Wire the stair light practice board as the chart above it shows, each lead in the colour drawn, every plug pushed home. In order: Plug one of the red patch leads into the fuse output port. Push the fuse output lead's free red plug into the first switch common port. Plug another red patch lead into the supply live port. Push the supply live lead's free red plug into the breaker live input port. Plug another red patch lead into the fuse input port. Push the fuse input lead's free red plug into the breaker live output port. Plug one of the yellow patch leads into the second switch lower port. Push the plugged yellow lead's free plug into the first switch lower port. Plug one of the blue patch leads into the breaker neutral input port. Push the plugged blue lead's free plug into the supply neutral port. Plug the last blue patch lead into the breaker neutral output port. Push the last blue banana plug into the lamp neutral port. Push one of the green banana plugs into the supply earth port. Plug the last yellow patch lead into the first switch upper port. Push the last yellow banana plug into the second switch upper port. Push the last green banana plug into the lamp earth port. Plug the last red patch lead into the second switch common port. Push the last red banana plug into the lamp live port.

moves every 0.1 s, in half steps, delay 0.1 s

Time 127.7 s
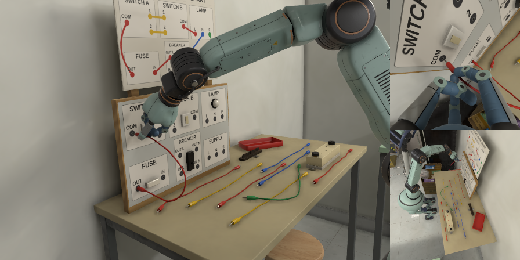C512 R461544457445568549551573455013t500528599i507502642m493503642e580482425

R493500507
R491500507
R493500505
hold
hold
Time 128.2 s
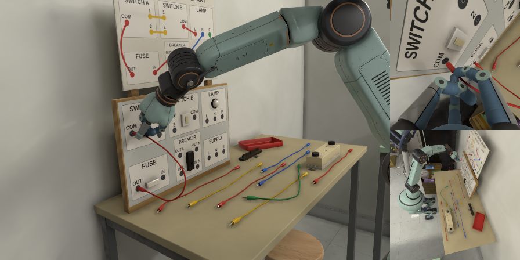C512 R459544459445568549551573455013t500528599i507502642m493503642e579483425

hold
hold
R495500506
R491500509
R489500511
R489498511
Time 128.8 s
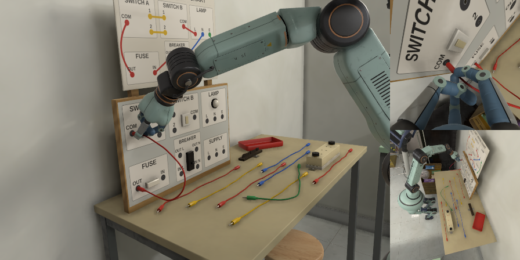C512 R459544460446568549551573455013t500528599i507502642m493504642e578483425

R487498513t500501503
R484500514t500500501i485496491
R484500514t500500499
R486498515m515494491
R487500513t500500499i485494491
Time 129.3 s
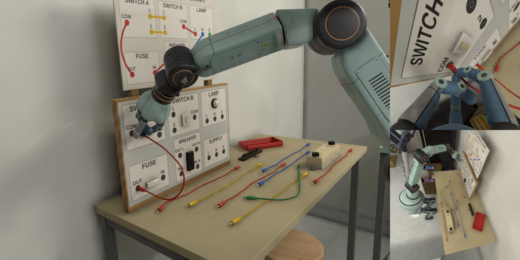C512 R457543461446568549551573454016t500528600i507506642m493507643e576484426

Rt500500501
R495508506502500502500
R502510500
R502508500
hold
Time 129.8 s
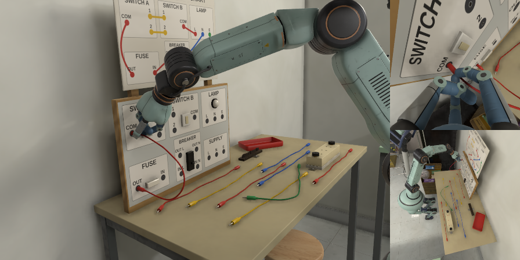C512 R457544461445568549551574455014t500528600i507504642m492504642e577484426

Rt500500502
Rt500500499
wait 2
Ri507504499m493504499
hold
Rt500500501
